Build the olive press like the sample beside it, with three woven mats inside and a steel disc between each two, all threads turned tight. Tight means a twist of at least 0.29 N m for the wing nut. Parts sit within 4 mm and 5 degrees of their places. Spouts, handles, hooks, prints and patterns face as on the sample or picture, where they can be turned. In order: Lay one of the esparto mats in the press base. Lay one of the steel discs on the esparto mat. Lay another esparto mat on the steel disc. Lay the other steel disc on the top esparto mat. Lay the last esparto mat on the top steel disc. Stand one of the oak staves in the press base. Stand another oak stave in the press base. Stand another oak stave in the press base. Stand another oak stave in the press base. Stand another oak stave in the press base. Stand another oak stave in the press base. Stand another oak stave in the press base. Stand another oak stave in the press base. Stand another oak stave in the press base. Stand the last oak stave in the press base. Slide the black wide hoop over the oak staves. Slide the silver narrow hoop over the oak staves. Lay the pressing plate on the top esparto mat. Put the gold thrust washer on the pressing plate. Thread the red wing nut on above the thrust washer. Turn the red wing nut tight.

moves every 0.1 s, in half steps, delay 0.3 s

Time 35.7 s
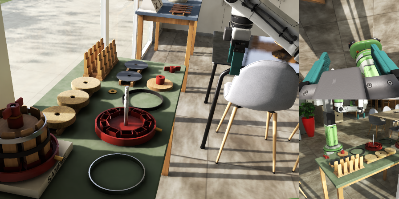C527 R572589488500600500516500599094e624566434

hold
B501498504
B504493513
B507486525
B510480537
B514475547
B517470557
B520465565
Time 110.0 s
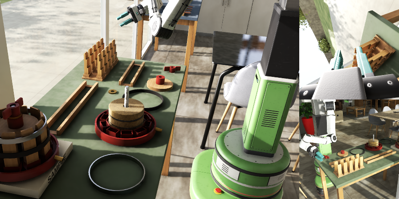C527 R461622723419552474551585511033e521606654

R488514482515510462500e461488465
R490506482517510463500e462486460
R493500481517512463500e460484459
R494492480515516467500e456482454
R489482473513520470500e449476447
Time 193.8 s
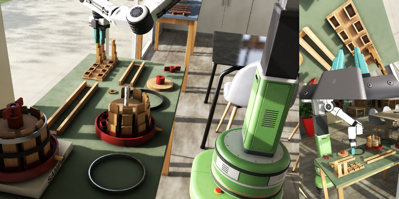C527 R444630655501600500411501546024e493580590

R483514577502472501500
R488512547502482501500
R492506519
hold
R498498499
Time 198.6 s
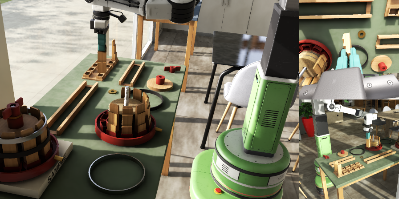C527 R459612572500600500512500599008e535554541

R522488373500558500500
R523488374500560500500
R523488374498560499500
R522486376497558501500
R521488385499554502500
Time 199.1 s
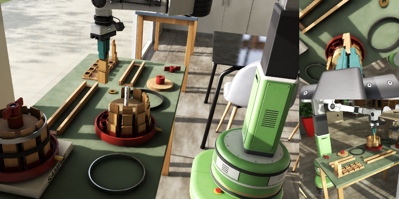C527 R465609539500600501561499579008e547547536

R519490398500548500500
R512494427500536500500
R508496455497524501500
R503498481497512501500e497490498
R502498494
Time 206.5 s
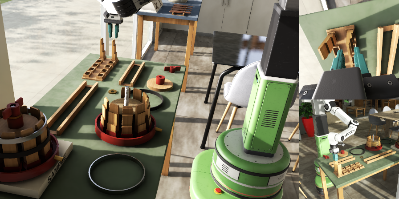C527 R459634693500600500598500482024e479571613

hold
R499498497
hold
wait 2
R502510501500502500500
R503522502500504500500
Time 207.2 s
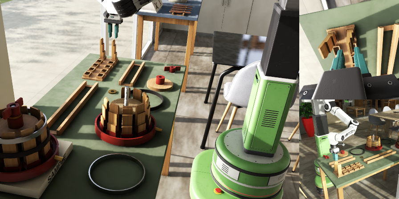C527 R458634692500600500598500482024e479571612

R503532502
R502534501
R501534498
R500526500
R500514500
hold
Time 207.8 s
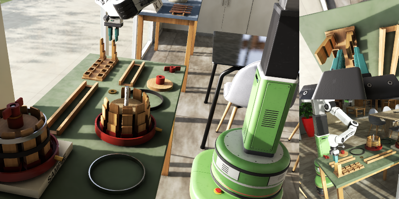C527 R459640693500600500598500480024e481574613

hold
R500498500500500500476
hold
hold
hold
hold
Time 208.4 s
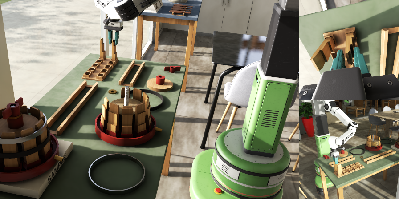C527 R459643693500600500598500480024e481575613

hold
hold
hold
R500486500
R501472498
R500454493
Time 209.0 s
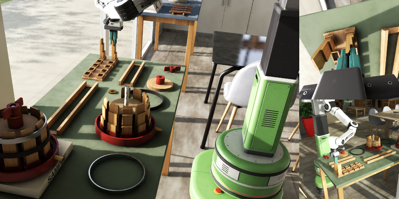C527 R459643693500600500598500480008e481575613

R502444482500498500500e488474478
R504442450500492500500
R505450417500484500500
R505460391501470498500
R507468380499458497500
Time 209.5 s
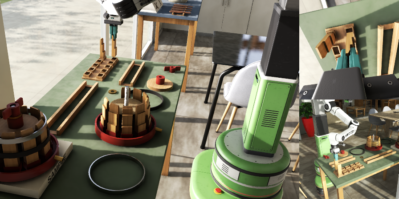C527 R459632688499600500599501483008e480571607

R509474374498446499500e553504394
R509474374498436499500e562504399
R507474373498430499500e571508408
R506474375500428500500e571490408
R506478375500428500500e568474408
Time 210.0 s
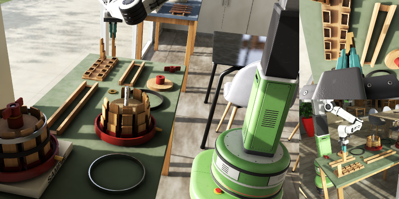C527 R461623657500600500597500523008e492571580

R507478373498428499500e576482418
R509480374498428499500e577476424
R506480375500428500500e578470429
R507480373500428500500e581478439
R507482373500428500500e586494454
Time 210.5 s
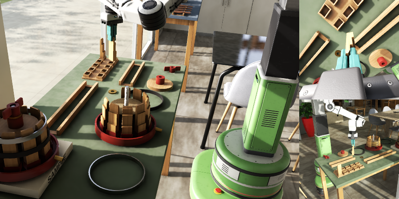C527 R463617624500600500563500578008e512568558

R509484374498428499500e582498463
R506484375498428499500e576498471
R506484375500428500500e569486471
R507486373500428500500e561466469
R507486373500430500500e554468473
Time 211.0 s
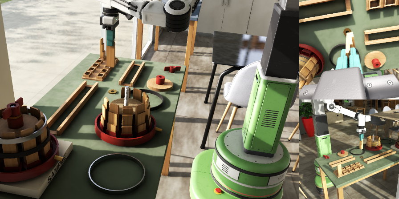C527 R465613591500600500502500600008e533565546

R507486373500430500500e547482483
R509486374500428500500e540492490
R509486374498428499500e532490492
R507488373498428499500e522488493
R506488375497430501500e513488494
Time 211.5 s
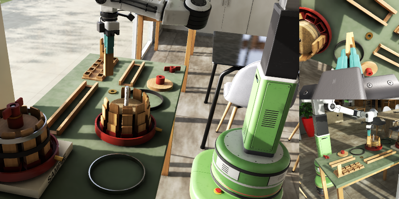C527 R467609557500600501441500581008e547559540

R507490385499436502500e506488494
R507490399499444502500e499486494
R505494427500458500500e493488496
R501494455498474499500
R499498480497488501500
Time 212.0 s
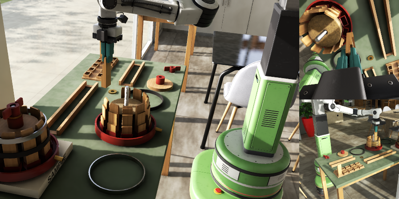C527 R469607527500600501405500533008e550556539

hold
R502500501500500500500
hold
hold
hold
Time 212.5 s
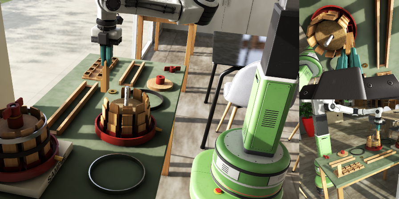C527 R469606520500600500402500521008e550555538

hold
hold
R499498502
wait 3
R502512501
R502530501
R500558500
R500578500
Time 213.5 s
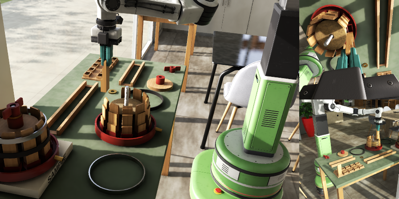C527 R469607521500600500402500521008e550555538

R501592503e499540516
R500590500e496536517
R500570500e496528514
R502550501
R500536500
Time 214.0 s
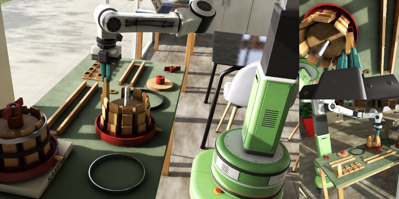C527 R469627521500600500402500521008e549565542

R500534500
R500530500
R502526501
R500516500
hold
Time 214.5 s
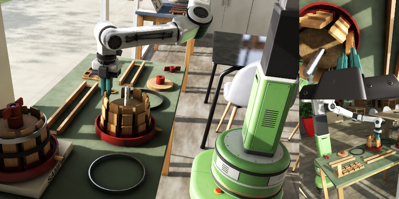C527 R469638521500600500402500521008e548569545

hold
hold
R502500501500500500512
hold
hold
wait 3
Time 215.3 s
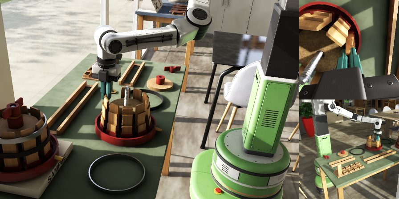C527 R469640521500600500402500521008e548570545

hold
hold
R500484500
R499468502
R498452506
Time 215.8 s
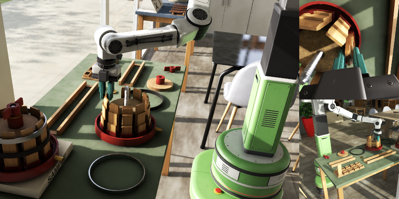C527 R469640521500600500402500521020e548570545

R498446518502502501504e508478488
R492452552502508501500e508486491
R486468587500514500500e503500499
R483486613500528500500e496512507
R482494625500540500500e487512508
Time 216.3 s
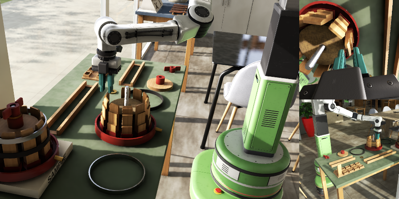C527 R469630524500600500402500522020e549566543

R480498628500554500500e476510508
R480500628501564498500e466506508
R480500628501568498500e458502509
R480500628500570500500e450500510
R480500628500572500500e443498513
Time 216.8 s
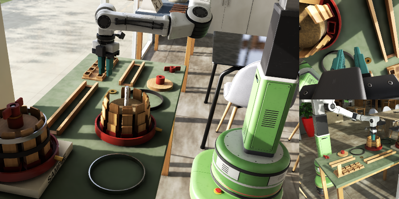C527 R464627554500600500416500554024e545569545

R482500629503572499500e433496518
R482500629503572499500
R480500628500572500500
R480500628500572500500
R480500628500572500500e411490544
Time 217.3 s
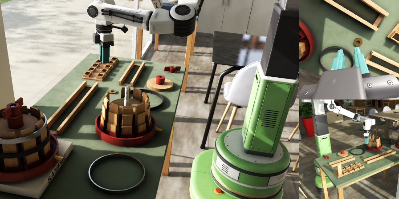C527 R459627588500600500465500594024e529568549

R480500628502570501500e409488550
R480500628502570501500e408486559
R482502629500572500500
R482502629500572500500
R480504628502570501500
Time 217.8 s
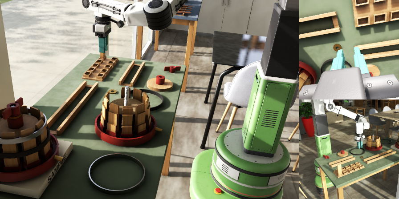C527 R453628621500600500530500596024e506566561

R480504628502570501500
R480504628500572500500e427482600
R480506628500572500500e434480607
R480508628502572501500e446484611
R482510625502570501500e456488614
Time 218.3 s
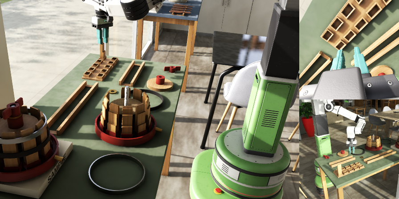C527 R448629655500600500582500558024e484563585

R483514616502566501500e466490609
R483516602502558501500
R488514573502542501500
R493510543502526501500
R497506519500512500500
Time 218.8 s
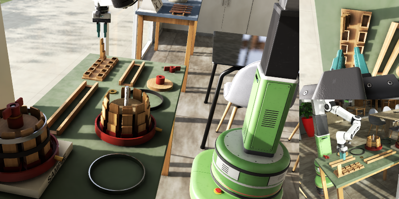C527 R443632687500600500600500499024e473560614

hold
R500500500
hold
hold
hold
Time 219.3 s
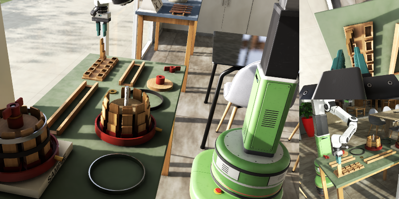C527 R442634696501600500598499481024e473560621

hold
R501500498
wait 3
R502510501
R502520501502502501500
R500530500
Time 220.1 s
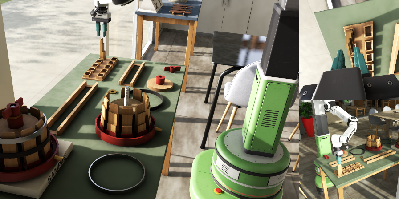C527 R442634696500600500598500482024e473560621

R498534499
R500532500
R502526501
R500514500
hold
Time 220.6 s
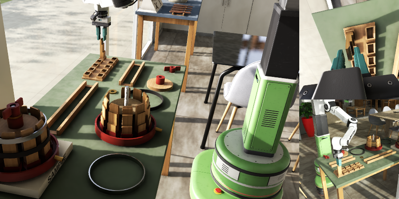C527 R442641696500600500598500481024e474564622

hold
R500498500500500500476
hold
hold
hold
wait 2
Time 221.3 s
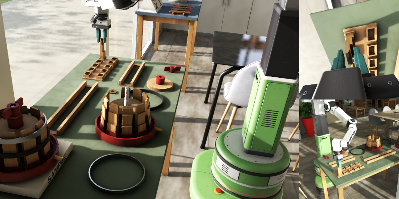C527 R442643696500600500598500481018e475565622

hold
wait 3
R500486500
R501468498e492482494
R503450492e487472487
R504442479500498500500e489470469
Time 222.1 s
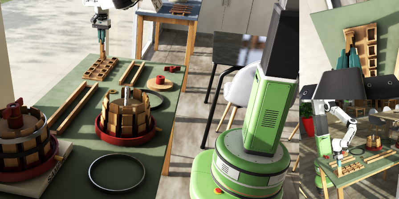C527 R442642696500600500598500481008e474565622

R511444443500492500500
R518452407500482500500
R523464381498470499500
R526472373498460499500e534494379
R527476369498450499500e546496379
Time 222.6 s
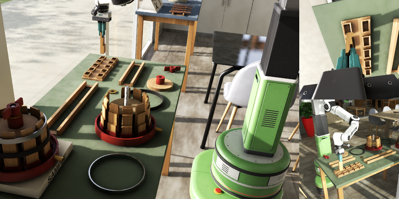C527 R444629685499600501599501487008e474559608

R527476369499442497500e557498382
R528476370501440498500e567502388
R527476369500438500500e575500394
R527476369498438499500e581496400
R527476369499438497500
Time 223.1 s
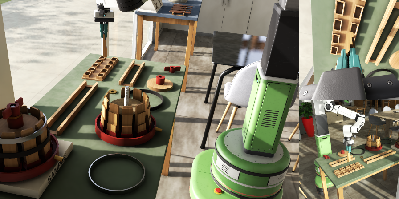C527 R451622651499600500595500531008e487558577

R525476371501438498500
R527476372500438500500
R527476372498438499500e596492434
R525476371498438499500e596488441
R525478371500438500500e595488450
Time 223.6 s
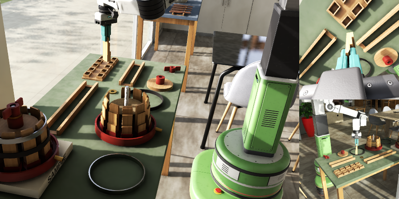C527 R458616617500600501563500577008e511558553

R525478371500440500500
R525478371500440500500
R525478371498438499500
R527482369498438499500e575488480
R527482369500440500500e569484483
